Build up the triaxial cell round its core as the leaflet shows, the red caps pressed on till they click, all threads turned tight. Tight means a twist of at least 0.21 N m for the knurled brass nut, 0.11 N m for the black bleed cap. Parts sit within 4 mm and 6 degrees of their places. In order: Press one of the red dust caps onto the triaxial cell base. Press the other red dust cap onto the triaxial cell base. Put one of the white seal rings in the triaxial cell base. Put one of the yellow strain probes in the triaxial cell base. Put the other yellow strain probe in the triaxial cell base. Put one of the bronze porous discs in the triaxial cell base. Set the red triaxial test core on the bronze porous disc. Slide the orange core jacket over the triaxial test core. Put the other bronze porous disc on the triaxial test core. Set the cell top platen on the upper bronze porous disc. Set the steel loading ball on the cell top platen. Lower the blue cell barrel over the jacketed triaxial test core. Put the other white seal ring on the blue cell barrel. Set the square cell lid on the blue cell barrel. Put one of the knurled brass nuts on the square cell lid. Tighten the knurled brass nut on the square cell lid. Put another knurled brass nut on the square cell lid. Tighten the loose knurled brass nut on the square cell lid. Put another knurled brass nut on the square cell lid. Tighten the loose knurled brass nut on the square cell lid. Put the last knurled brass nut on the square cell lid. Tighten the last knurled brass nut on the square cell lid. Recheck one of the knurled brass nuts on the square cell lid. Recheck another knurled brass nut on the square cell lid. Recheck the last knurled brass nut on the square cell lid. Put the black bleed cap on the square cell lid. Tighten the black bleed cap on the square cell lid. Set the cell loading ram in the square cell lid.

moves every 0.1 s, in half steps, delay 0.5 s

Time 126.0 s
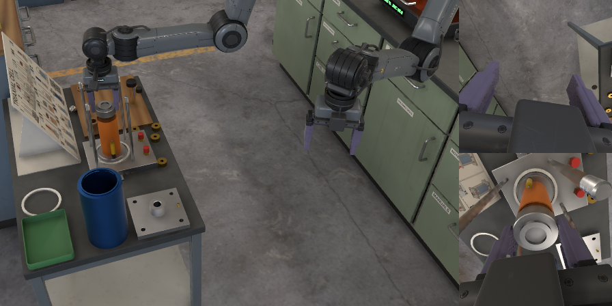C542 R418748571500600500598500518057e506690590 L565706486500600500401500512094e625681545

hold
hold
R500500500500500500510
hold
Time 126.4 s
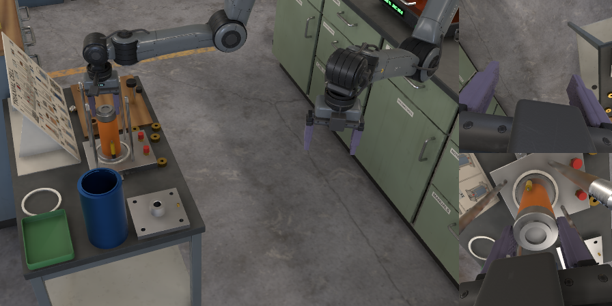C542 R417751571500600500598500518057e506690590 L565706486500600500401500512094e625681545

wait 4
R500488500
R500466500
R498440501498506501492
R499418503496518500500
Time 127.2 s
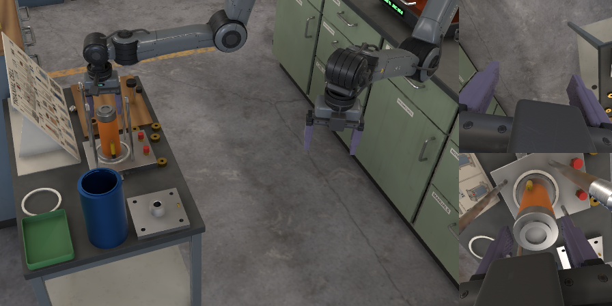C542 R417751571500600500598500518067e506690590 L565706486500600500401500512094e625681545

R494414516493528499484
R485424535491536499500
R477446558489542500492
R470472576489546500500
